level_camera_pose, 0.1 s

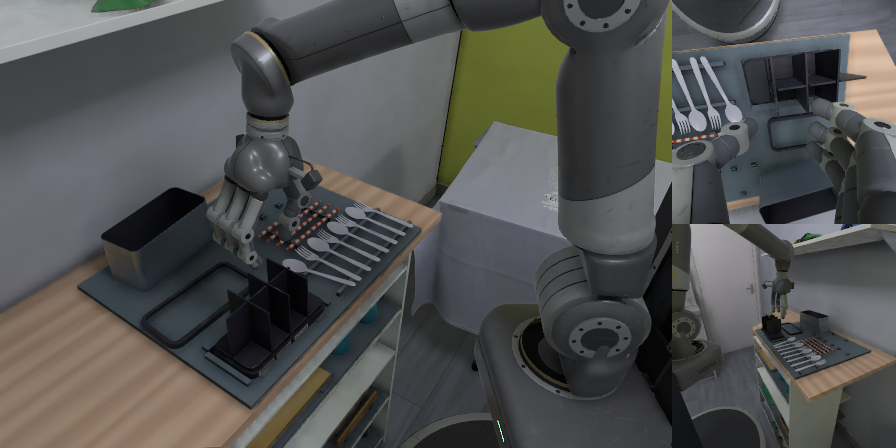R -101 522 648, -7 99 -11, -70 -13 -71, 62, tips 0 -44 176, 30 41 178, 0 41 178, -30 42 178. Base. Camera 681, 1 60 80, 100 -2 0
R475630412493599489430487429062t500500500i500500500m500500500r500500500 B500500500

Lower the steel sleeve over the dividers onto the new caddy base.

R466631417493599491417489445112t500472500i500530500m500529500r500529500
